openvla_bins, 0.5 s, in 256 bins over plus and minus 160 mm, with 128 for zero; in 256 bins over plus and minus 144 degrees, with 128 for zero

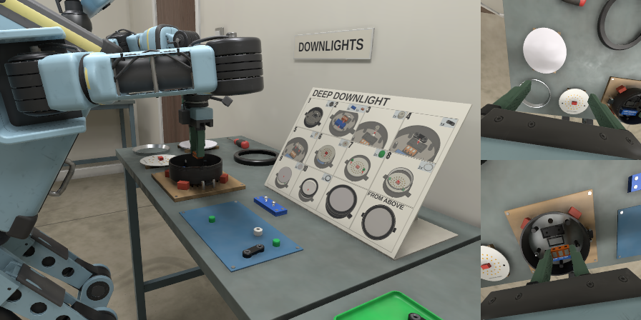R -117 -26 943, -1 96 28, 48 25 -84, 33. L -183 -203 1233, -1 96 28, 40 26 -88, 110. Base. Camera 335, 1 -96 -28

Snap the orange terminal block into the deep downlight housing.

125 148 139 128 128 128 3 128 128 128 128 128 128 255 128 128 128
